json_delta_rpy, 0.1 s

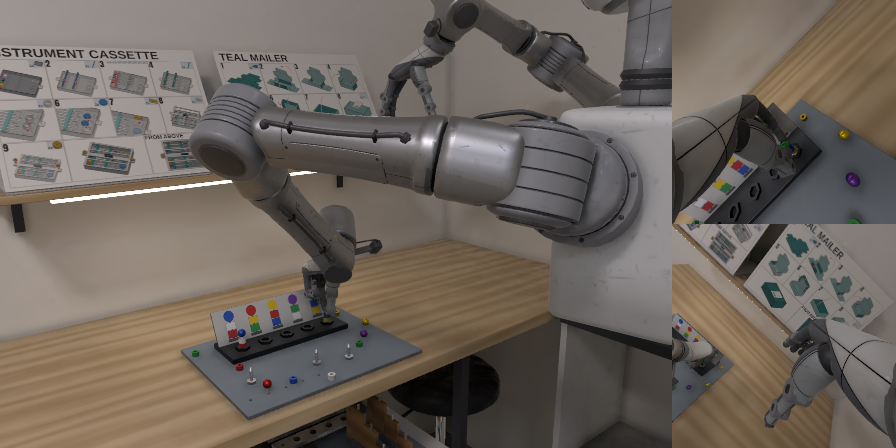R 545 -140 452, 0 0 -100, 100 0 0, 104, tips 9 -10 133, 25 112 135, 7 113 135, -11 113 131. L 621 45 50, 1 0 -100, -90 44 -1, 2, tips 18 -38 123, 19 -65 124, 7 -48 69, -11 -45 61. Base. Camera -158 824 497, 67 -70 -23, -73 -69 -2

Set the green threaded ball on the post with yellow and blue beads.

{"left": {"grip": 0.04, "index": {"index_x": -0.2, "index_y": -1.5, "index_z": 0.2}}}
